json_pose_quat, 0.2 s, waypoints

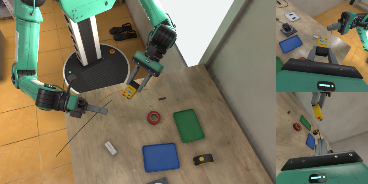R 674 -257 193, 71 69 -10, 26 -12 96, 0. L 658 -112 220, 24 -75 -62, -95 -30 -1, 39. Camera 942 -352 854, -35 33 -88, 58 81 7
{"right": {"position": [0.674, -0.257, 0.193], "rotation": [0.175, 0.378, 0.638, 0.647], "gripper": 0.000}, "left": {"position": [0.658, -0.112, 0.220], "rotation": [0.256, 0.724, -0.534, 0.353], "gripper": 0.039}}

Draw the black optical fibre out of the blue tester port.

{"right": {"position": [0.664, -0.237, 0.163], "rotation": [0.089, 0.456, 0.676, 0.572]}, "left": {"position": [0.707, -0.061, 0.190], "rotation": [0.221, 0.768, -0.457, 0.389], "gripper": 0.029}}
